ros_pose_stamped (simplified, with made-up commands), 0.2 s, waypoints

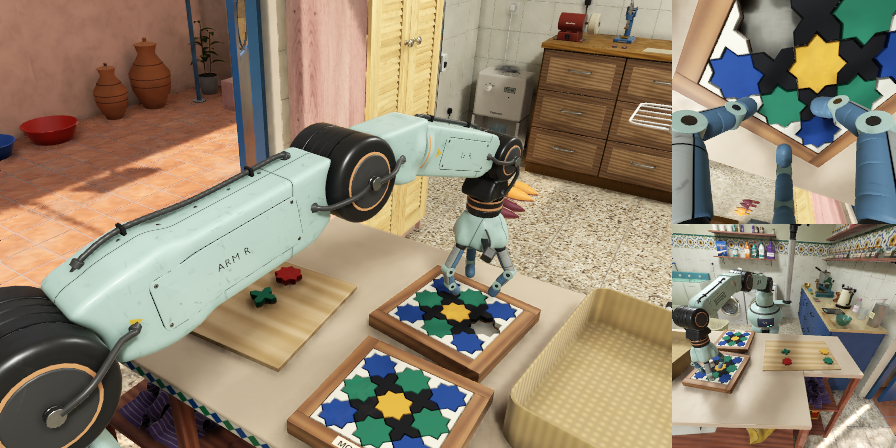R 642 -254 61, 1 0 -100, 19 98 0, 59, tips 0 -38 146, 32 19 146, -32 19 147. Base. Camera -229 -378 641, 80 37 -48, 42 -91 0
pose: {position: {x: 0.6416, y: -0.2544, z: 0.0606}, orientation: {x: 0.093, y: 0.996, z: 0.001, w: 0.003}}
gripper: {position: 0.0590}
thumb: {thumb_x: 0.0000, thumb_y: -0.0376, thumb_z: 0.1461}
index: {index_x: 0.0324, index_y: 0.0187, index_z: 0.1465}
middle: {middle_x: -0.0324, middle_y: 0.0189, middle_z: 0.1466}
base: {forward: 0.0000, left: 0.0000, turn_left: 0.000}

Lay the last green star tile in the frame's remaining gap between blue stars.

pose: {position: {x: 0.6379, y: -0.2154, z: 0.0716}, orientation: {x: 0.089, y: 0.996, z: 0.001, w: 0.003}}
gripper: {position: 0.0588}
index: {index_x: 0.0325, index_y: 0.0189, index_z: 0.1464}
middle: {middle_x: -0.0325, middle_y: 0.0191, middle_z: 0.1465}
base: {forward: -0.0001, left: -0.0002, turn_left: 0.000}
